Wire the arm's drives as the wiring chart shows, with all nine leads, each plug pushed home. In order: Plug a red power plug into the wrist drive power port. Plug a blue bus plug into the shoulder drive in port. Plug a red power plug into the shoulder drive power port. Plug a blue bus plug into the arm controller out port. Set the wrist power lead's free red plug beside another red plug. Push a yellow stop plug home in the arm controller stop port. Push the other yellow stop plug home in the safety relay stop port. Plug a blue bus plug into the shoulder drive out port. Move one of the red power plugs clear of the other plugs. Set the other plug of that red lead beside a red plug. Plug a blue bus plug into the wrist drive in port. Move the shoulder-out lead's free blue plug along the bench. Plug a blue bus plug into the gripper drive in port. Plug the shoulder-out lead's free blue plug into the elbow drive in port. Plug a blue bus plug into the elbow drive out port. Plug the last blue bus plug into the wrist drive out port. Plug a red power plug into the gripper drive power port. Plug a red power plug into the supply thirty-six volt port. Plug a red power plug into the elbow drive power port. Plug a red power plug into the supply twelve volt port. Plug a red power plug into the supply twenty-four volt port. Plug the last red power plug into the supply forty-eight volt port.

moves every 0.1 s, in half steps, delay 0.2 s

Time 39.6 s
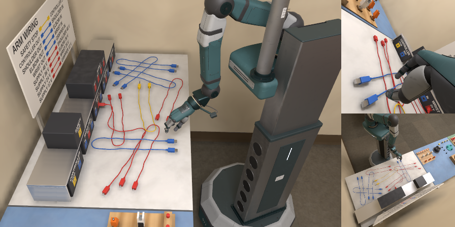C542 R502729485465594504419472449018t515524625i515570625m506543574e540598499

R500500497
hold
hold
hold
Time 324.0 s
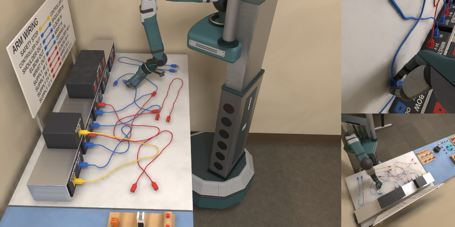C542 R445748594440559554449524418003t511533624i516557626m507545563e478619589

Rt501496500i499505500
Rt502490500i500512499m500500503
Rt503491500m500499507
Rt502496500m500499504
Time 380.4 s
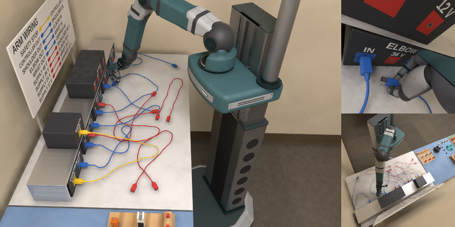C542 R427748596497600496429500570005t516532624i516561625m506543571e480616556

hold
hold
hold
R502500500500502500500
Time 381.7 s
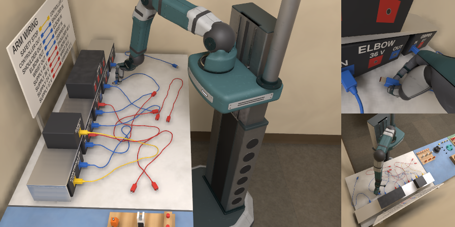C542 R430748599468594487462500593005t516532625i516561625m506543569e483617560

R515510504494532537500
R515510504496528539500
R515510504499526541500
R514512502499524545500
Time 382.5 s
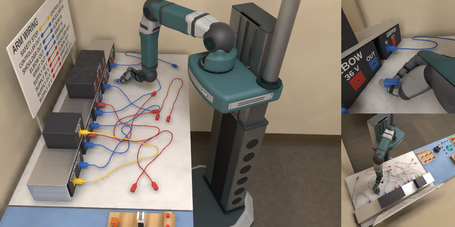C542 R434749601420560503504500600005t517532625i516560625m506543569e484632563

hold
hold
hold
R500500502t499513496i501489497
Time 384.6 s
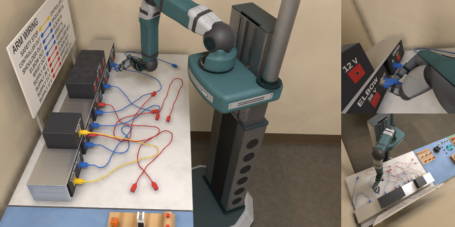C542 R433727598418557503504501600002t515535624i516559625m507545563e485612560

hold
hold
hold
hold
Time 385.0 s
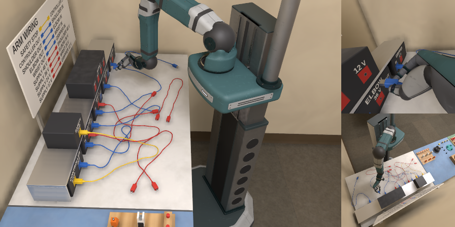C542 R433724596418558501502501600002t515535624i516559625m507545563e485609559

B503500496
B510500484
R498500500t505531485m500500499 B520499466
R498502502 B529499448
B535498436
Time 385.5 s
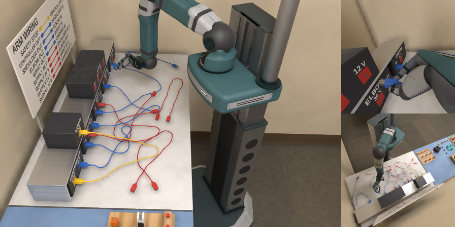C542 R432724597418557502503501600002t515535624i516559625m507545563e484609559

R500500502 B539497429
B539497429
B536497436
B530498448
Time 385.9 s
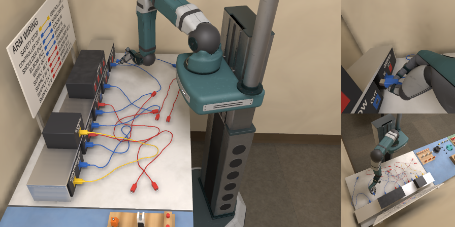C542 R436724613420558516520501598002t516535624i516559625m507545562e480609567

B522499463
R502500499 B511499481
hold
R501498497
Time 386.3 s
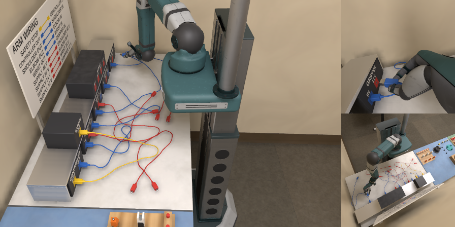C542 R441724627424558529535501593002t516535624i516559625m507545562e478609574

hold
hold
hold
hold
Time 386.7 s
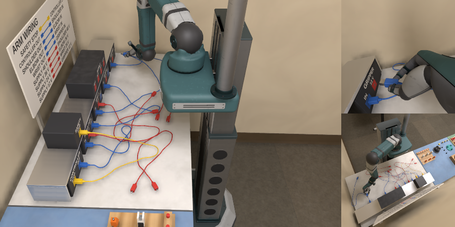C542 R442724628424558529536501593002t516535624i516559625m507545562e478609575

R491516484499496498500 B500500500
R481534467499494498500
R474546455498490497500
R472552447498488497500
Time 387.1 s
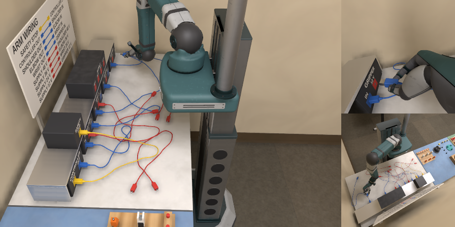C542 R441725626424558528535501594002t516535624i516559625m507545562e477610575

R473550449496488498500
R475544457496490498500
R478534464499492498500
R484526472499494498500
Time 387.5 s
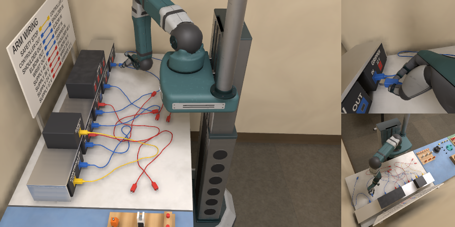C542 R436736616423560522528502596002t516535624i516559625m507545562e471618574

R491516484
hold
R499500498
R499498498500500500500
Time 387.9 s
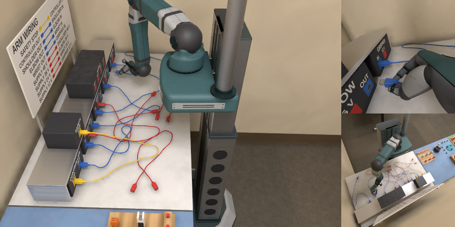C542 R432742610423561518524502597002t516535624i516559625m507545562e468623572

R497500499
R486508499501496497500
R472516500502492495500
R469514499501492497500
R475504500
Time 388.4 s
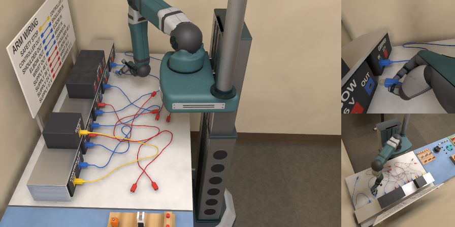C542 R431742610423562517523502597002t516535624i516559625m507545562e467624572

R487498501500498500500
hold
Rt506531485
hold
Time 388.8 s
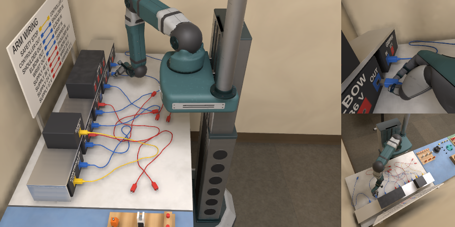C542 R426744610423563514519501598002t516535624i516559625m507545562e465625570

R500500500
hold
R497502499t501531486
R494502501
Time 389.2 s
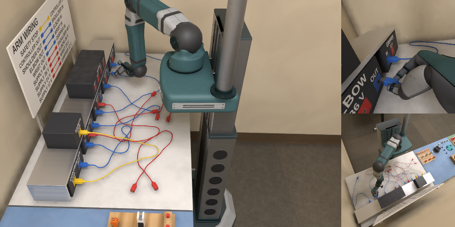C542 R426744610423563514519501598002t520535624i516559625m507545562e465625570

R494500501501498502500
R493498499
R493498499t499530486i506469484
R491498500
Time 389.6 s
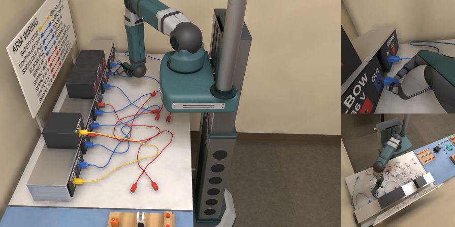C542 R425744610423562514518501598002t520535624i516559625m507545562e465626570

R491496500
R491494500
R491492500
hold
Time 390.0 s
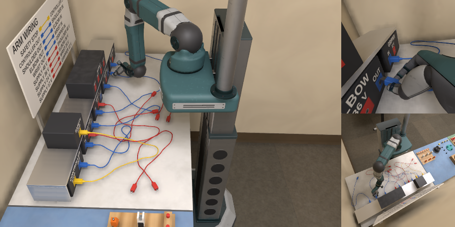C542 R425744609423562513518501598002t519535624i516559625m507545562e464625570

hold
hold
R496498500t499530486
R500498500
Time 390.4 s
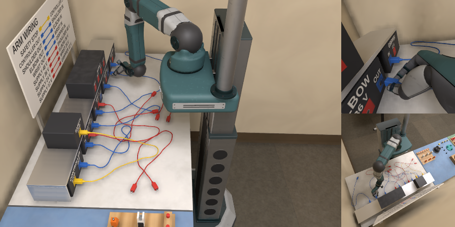C542 R425743609423562513518501598002t519535624i516559625m507545562e464624570

R504504500502500499500
R509508500
R507506501500502500500
hold
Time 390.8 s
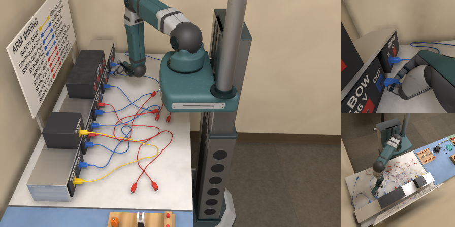C542 R425743609423563514518501598002t518535624i516559625m507545562e465625570

hold
hold
R502498499504494491500
R503494498507490484500
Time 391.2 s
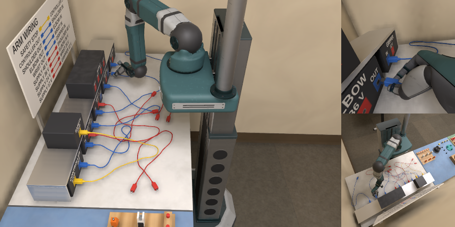C542 R426744610423562514519501598002t518535624i516559625m507545562e465626571

R502492499510488481500
R499492498508488482500
R497496499505492488500
hold
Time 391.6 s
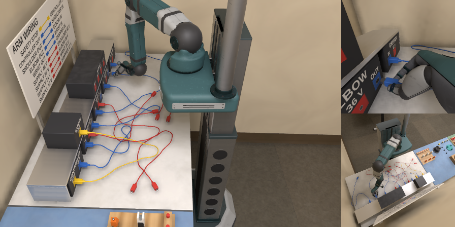C542 R427743609430570513511493599002t518535624i516559625m507545562e465623570

hold
Rt499530486
hold
R497498499
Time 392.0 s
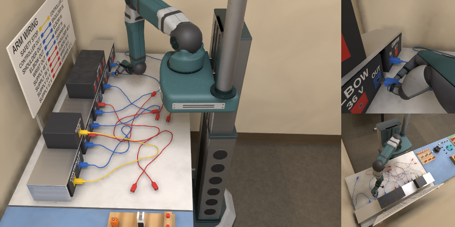C542 R427743609432572512509492599002t518535624i516559625m507545562e465622570

R494496501
R493498499
R493500499500500500500
R493500499
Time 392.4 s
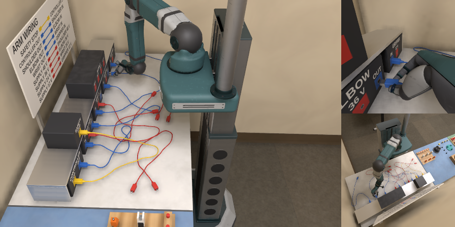C542 R426743610431572512509492599002t514535624i516559625m507545562e465621570

R494500501500500500500
R494500501
R496500500500500500500
R496500500
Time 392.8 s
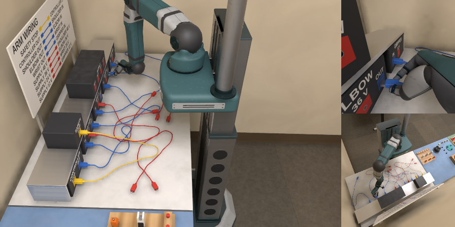C542 R424743610431572511508492599002t513535624i516559625m507545562e465622570

Rt506530486
hold
hold
R502500499
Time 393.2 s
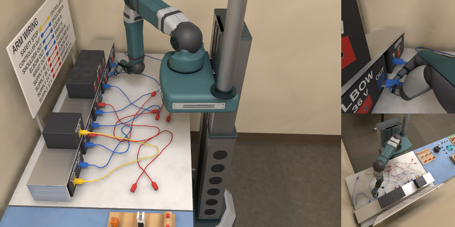C542 R424743610431572511508492599002t512535624i516559625m507545562e464622570

R506500499
R510500497
R512500498
R509500500500500500500
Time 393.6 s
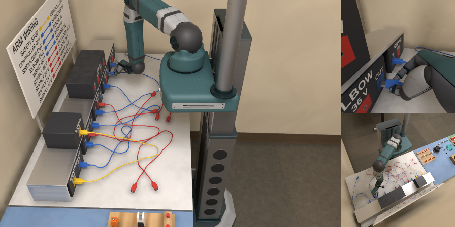C542 R425743609431572511508492599002t513535624i516559625m507545562e465622570

Rt507530486
R500500500500500500500
hold
hold
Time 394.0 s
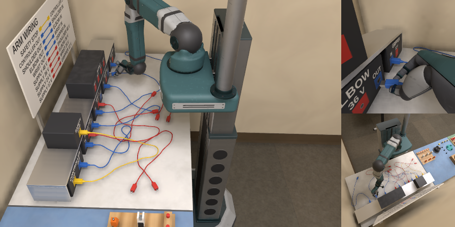C542 R426743609432572512509492599002t514535624i516559625m507545562e465621570

hold
R503502501493506508500
R504504500489514518500
R503506501485516522500
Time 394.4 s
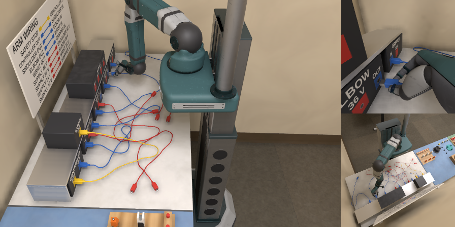C542 R426743609431572512509492599003t515534624i516559625m507545562e465621570

R501506502486516520500
R501504502491510512500
hold
R500500500
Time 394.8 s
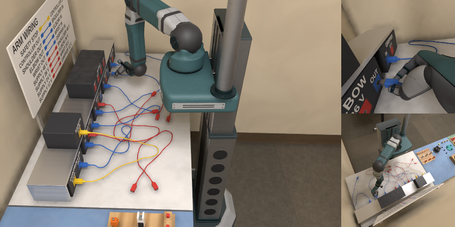C542 R426744610423563513520505598003t515534624i516559625m507545562e465624570

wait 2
R498500497
R495500496
R494500497500498500500
R493500499
R493500499
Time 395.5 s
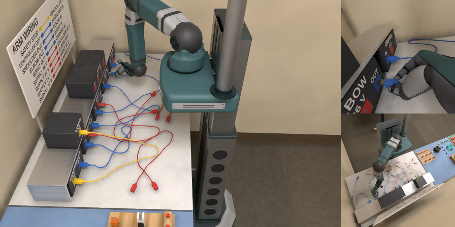C542 R426744609423562513521505598003t515534624i516559625m507545562e465624570

R493500499498500501500
R492498502
R490494503
R492492502
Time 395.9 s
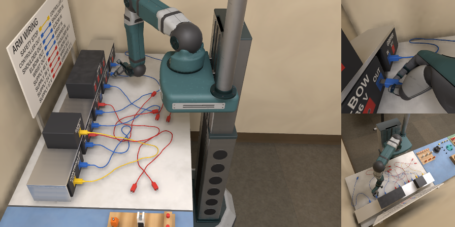C542 R425744609422562512520506598002t515535624i516559625m507545562e464624570

hold
R494496501t507530486
hold
hold
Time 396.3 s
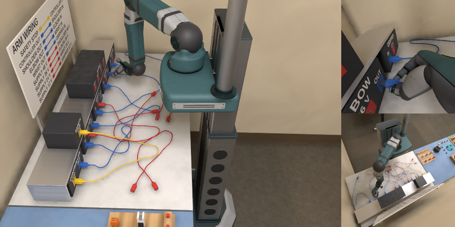C542 R424743609422562512520506598002t514535624i516559625m507545562e464623570

hold
R497500502
R501500502
R506504499
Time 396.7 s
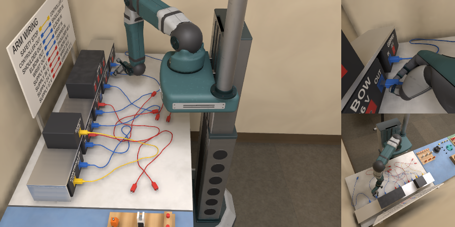C542 R424743609422562512520506598002t514535624i516559625m507545562e464623570

R509506500
R508506498500500500500
R504502500500500500500
hold
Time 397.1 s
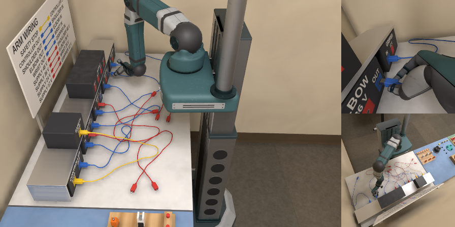C542 R426744609423562513521506598003t517534624i516559625m507545562e465624570

hold
R501498502505494493500
R504494502509488483500
R502494503509486479500
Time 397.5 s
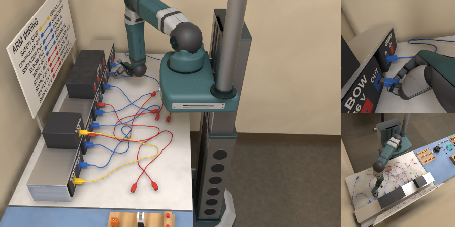C542 R426744609423563513520505598003t518534624i516559625m507545562e465624570

R499494503510486481500
hold
R498498501502496496500
hold
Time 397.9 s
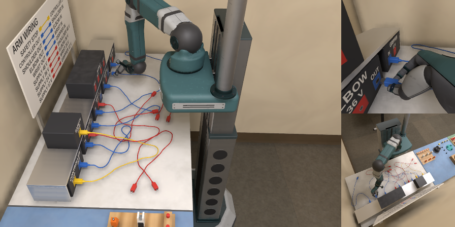C542 R427743610431572511511496599003t518534624i516559625m507545562e466621570

hold
R497502499
R496502500498500501500
R493502499
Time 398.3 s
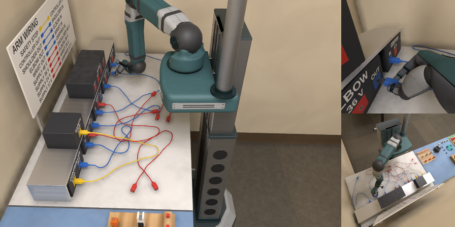C542 R426743610432572511510495599003t518534624i516559625m507545562e466621570

R493500499
R493500499
R494500501500498500500
R494500501
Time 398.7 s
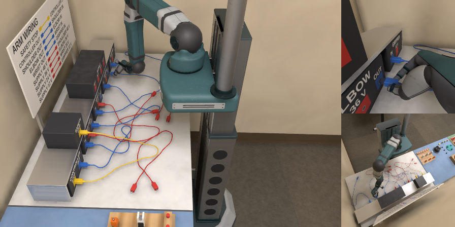C542 R425743610431572510510496599003t518534624i516559625m507545562e465621570

R494500501
Rt502531486
hold
hold
